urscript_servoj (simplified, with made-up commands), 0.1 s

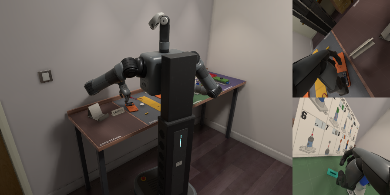R joints -26 33 0 111 -16 -48 65, 444 -499 51, 24 -18 -95, 73 -61 30, 6, tips 17 30 108, 25 62 109, 6 44 75, -13 40 66. L joints 34 52 -47 98 -99 88 55, 437 138 80, 35 -7 -93, 90 29 32, 25, tips 17 -18 107, 27 -74 109, 6 -44 75, -13 -40 67. Torso joints 711. Base. Camera -1010 665 793, 81 -41 -41, -46 -89 -1
right: servoj([-0.4522, 0.5816, 0.0050, 1.9325, -0.2707, -0.8356, 1.1432])
right: rq_move(239)
right: set_thumb([0.017, 0.030, 0.108])
right: set_index([0.025, 0.062, 0.109])
right: set_middle([0.006, 0.044, 0.075])
right: set_ring([-0.013, 0.040, 0.066])
left: servoj([0.5983, 0.9113, -0.8128, 1.7073, -1.7301, 1.5391, 0.9589])
left: rq_move(189)
left: set_thumb([0.017, -0.018, 0.107])
left: set_index([0.027, -0.074, 0.109])
left: set_middle([0.006, -0.044, 0.075])
left: set_ring([-0.013, -0.040, 0.067])
set_torso([0.711])
set_base([0.000, 0.000, 0.0000])

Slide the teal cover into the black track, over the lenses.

right: servoj([-0.4150, 0.6171, -0.0058, 1.9131, -0.1757, -0.8924, 1.1095])
right: rq_move(240)
left: servoj([0.6007, 0.9083, -0.8143, 1.7034, -1.7308, 1.5402, 0.9584])
left: set_index([0.026, -0.075, 0.109])
left: set_ring([-0.013, -0.040, 0.066])
set_base([0.000, 0.000, -0.0002])
